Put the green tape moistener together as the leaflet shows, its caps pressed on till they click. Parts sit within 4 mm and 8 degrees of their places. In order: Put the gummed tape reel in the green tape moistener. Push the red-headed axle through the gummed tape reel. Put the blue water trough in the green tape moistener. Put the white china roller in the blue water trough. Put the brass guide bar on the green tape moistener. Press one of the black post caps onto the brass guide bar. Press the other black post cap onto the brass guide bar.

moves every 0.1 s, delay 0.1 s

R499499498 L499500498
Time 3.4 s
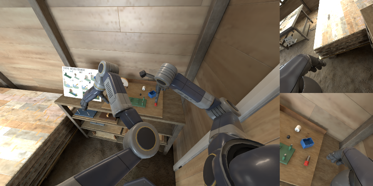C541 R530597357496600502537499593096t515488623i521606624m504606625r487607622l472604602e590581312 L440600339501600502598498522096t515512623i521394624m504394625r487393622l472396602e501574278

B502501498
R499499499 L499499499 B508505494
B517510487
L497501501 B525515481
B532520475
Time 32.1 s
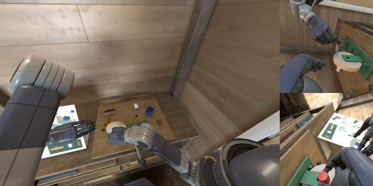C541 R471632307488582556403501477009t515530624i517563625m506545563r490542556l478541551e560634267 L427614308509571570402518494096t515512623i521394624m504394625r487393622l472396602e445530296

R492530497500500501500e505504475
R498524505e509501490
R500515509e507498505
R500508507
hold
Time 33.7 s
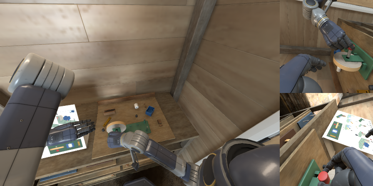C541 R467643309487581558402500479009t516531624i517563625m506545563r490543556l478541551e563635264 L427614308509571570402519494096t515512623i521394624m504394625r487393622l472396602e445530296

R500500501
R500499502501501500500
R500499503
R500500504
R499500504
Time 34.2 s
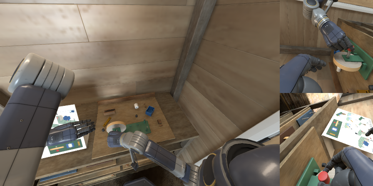C541 R467643311489579560402500481009t516531624i517563625m506545563r490543556l478541551e562635263 L427614308509571570402519494096t515512623i521394624m504394625r487393622l472396602e445530296

R499499505
R500499505
R500499504
R499499504
R499499504
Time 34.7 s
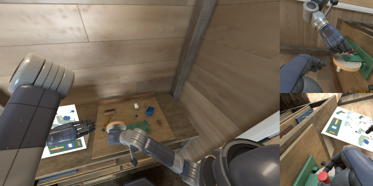C541 R466643313489579560402501481009t516531624i517563625m506545563r490543556l478541551e562635267 L427614308509571570402519494096t515512623i521394624m504394625r487393622l472396602e445530296

R500500504
R500500504
R499499504
R499499505
R500499504
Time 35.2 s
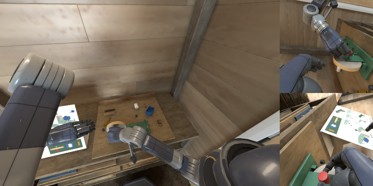C541 R465643316489579560402500481009t516531624i517563625m506545563r490543556l478541551e562634271 L427614308509571570402519494096t515512623i521394624m504394625r487393622l472396602e445530296

R500500504
R500500504
R500499504
R499499504
R499500503
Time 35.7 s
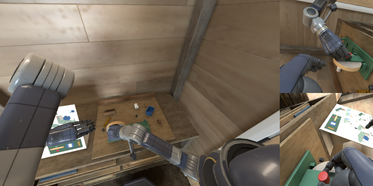C541 R465644319489579560402501481009t516531624i517563625m506545563r490543556l478541551e562633274 L427614308509571570402519494096t515512623i521394624m504394625r487393622l472396602e445530296

hold
R501499501t503520493i502482494
hold
hold
Rt500510497i500490497
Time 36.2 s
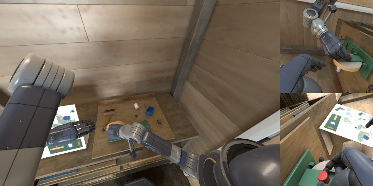C541 R464644320488579560402500480008t517531624i517564625m506545563r490543556l478541551e562632276 L427614308509571570402519494096t515512623i521394624m504394625r487393622l472396602e445530296

Rt499500500i500499500
Rt499498500i500501500
Rt500497500i501503500
Rt500497500i501503500
Rt500495500i500505500m500499503r500499502l500499502
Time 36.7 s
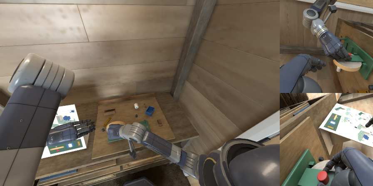C541 R464644320489579560402500481013t517527624i517566625m506545563r490543556l478541551e562632275 L427614308509571570402519494096t515512623i521394624m504394625r487393622l472396602e445530296

Rt499496500i498506500m500499507r500497503l501497503
Ri498507500m500499509r500498506l500498505
Rt499498500i498506500r500499504
Ri498505500m500500505l500500502
Ri499500500r500500502l501500502
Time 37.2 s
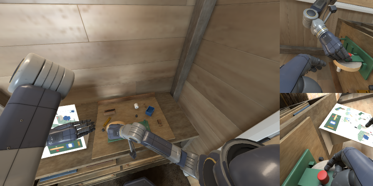C541 R464643320489579560402500481021t516523624i515574625m506543572r490541561l478539556e562632275 L427614308509571570402519494096t515512623i521394624m504394625r487393622l472396602e445530296

Ri500497500r500500502
Rr500500502
Ri500497500r500500502l500500502
R501497498r500500502
R502486494r500500502
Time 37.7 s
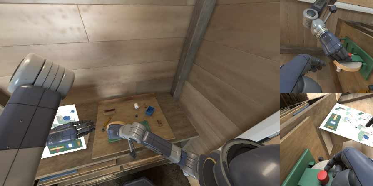C541 R464643320489579560402500481020t516522624i515572625m507543574r490541564l479539558e562632275 L427614308509571570402519494096t515512623i521394624m504394625r487393622l472396602e445530296

R503473491
R502461494
R503455499500499500500
R511459509499495500500
R522469519499492500500t499495500i500505500
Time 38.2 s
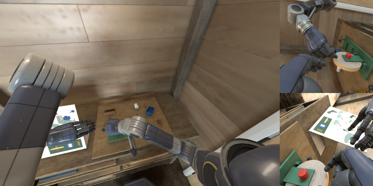C541 R466625319487579560402500479020t516522624i515571625m507543574r490541565l478539559e560628287 L427614308509571570402519494096t515512623i521394624m504394625r487393622l472396602e445530296

R532486527500488500500t499486500i500514500
R537502531500486500500t499479500i500521500
R538512533499486500500t500480500i500520500
R537516533499485499500
R536517532499485499500
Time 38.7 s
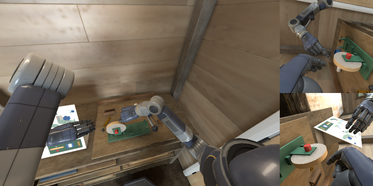C541 R483623335474580554410500456053t515501624i515594625m507543574r490541565l478539559e572623289 L427614308509571570402519494096t515512623i521394624m504394625r487393622l472396602e445530296

R535517532499485499500
R535516532499485499500
R536516532500485499500
R536517532500485499500
R535517532499486499500
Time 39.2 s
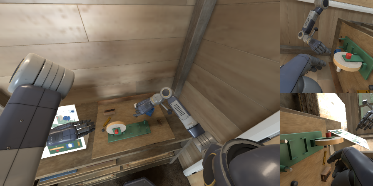C541 R503633353461581543426500432057t515497624i515596625m507543574r490541565l478539559e580618292 L427614308509571570402519494096t515512623i521394624m504394625r487393622l472396602e445530296

R535518532499486499500e503476525
R534519531500486499500e499474527
R530520527500488499500e493476526
R524520522500490499500e489479524
R516520514500494499500e489486517
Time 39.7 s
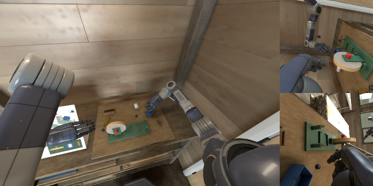C541 R521644369451582530446499416057t515497624i515596625m507543574r490541565l478539559e580606305 L427614308509571570402518494096t515512623i521394624m504394625r487393622l472396602e445530296

R508518506500497499500
R503510501
R501503499
hold
hold
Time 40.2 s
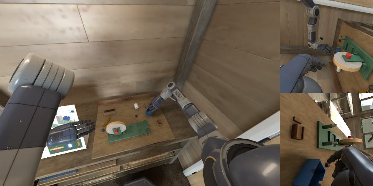C541 R524650372450582528450500413057t515497624i515596625m507543574r490541565l478539559e577602309 L427614307509571570402519494096t515512623i521394624m504394625r487393622l472396602e445530296

R499508498501500500500
R498516498
R498518498
R499514499
R500507499
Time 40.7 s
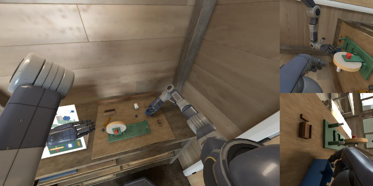C541 R523656372450582529450500413057t515497624i515596625m507543574r490541565l478539559e575604309 L427614308509571570402519494096t515512623i521394624m504394625r487393622l472396602e445530296

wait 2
Rt500506500i500496500
Rt500513500i500488500
Rt500513500i500488500
Rt500511500i500488500
Rt500505500i500496500
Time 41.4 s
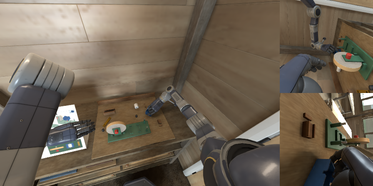C541 R524658372450582529450500413044t515506624i515588625m507543574r490541565l478539559e574604309 L427614308509571570402519494096t515512623i521394624m504394625r487393622l472396602e445530296

Rt501517500i501485500m500500498r500500498l501501498
Rt502528497i503474498m500500497r500500497
Rt502529496i503471497m500500497l501501497
Rt502530495i503469496m500500497r500500497
Rm500500497r500500497l500500498
Rm500500497l500500498
Rm500500497r500500497l500500498
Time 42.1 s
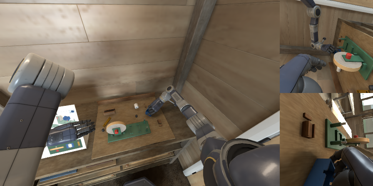C541 R524657372450582529450500413042t515509624i516587626m507544568r490541561l479540555e574604309 L427614308509571570402519494096t515512623i521394624m504394625r487393622l472396602e445530296

hold
Rm500500497r500501497l500501498
hold
R499499498
Rm500501498r499501498l500501498
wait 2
R499489498
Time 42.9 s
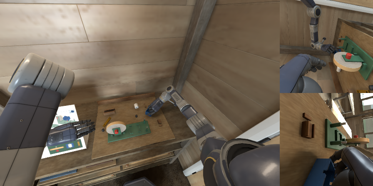C541 R523657372450582529450500413042t515509624i516587626m507544563r490542556l478542551e574604309 L427614308509571570402519494096t515512623i521394624m504394625r487393622l472396602e445530296

R499477497500501500500
R495465493500504500500e513500494
R490460486499507500500e516503489
R483463477498512500500
R477470471497516500500
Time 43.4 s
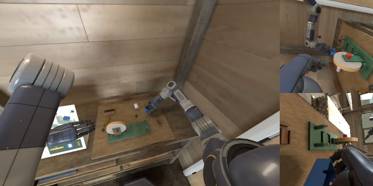C541 R520642368453582532443500418042t515509624i516587626m507545563r490542556l478542551e580605305 L427614307509571570402519494096t515512623i521394624m504394625r487393622l472396602e445530296

R474478468497518500500
R474486468497518500500
R474490468497518500500
R474493468497518499500
R474496468497518500500e494516479
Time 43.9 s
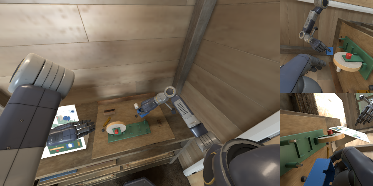C541 R507633352467585542418497442042t515509624i516587626m507545563r490542556l478542551e582617291 L427614308509571570402519494096t515512623i521394624m504394625r487393622l472396602e445530296

R474499468497518500500
R474506468497518500500
R476515470497517500500
R481524477497513500500t503530495i501469495r500501500
R488530485498508500500
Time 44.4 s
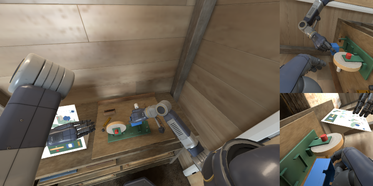C541 R494638336482587545404495472042t515509624i516587626m507545563r490542556l478542551e576628277 L427614308509571570402519494096t515512623i521394624m504394625r487393622l472396602e445531296

R495528492500504500500
R498521496
R500511498500500500500
hold
hold
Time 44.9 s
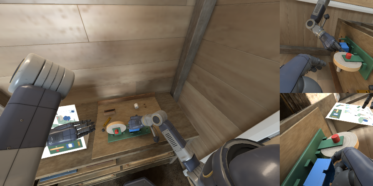C541 R491649333485588545403495478042t517508624i514587625m507545563r490543556l478542551e568634264 L427614308509571570402519494096t515512623i521394624m504394625r487393622l472396602e445531296

hold
hold
Rt500530495
R501500500
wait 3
R501499499500500499500
R502500499500499498500
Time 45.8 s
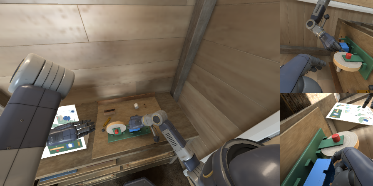C541 R492649333485588545403495478042t516509624i514587625m507545563r490543556l478542551e568634264 L427614308509571570402519494096t515512623i521394624m504394625r487393622l472396602e445531296

R502501500500498498500
R501504499
R501504499
R501504499
R501503499t500530495i504470496
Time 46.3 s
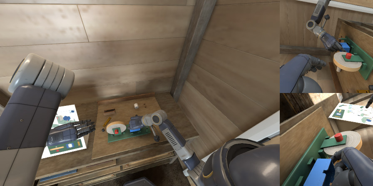C541 R492651333486588545403497476042t516509624i514587625m507545563r490543556l478542551e569633265 L427614308509571570402519494096t515512623i521394624m504394625r487393622l472396602e445531296

R501502499
R501501499
R501502499
R500502499
R500501500
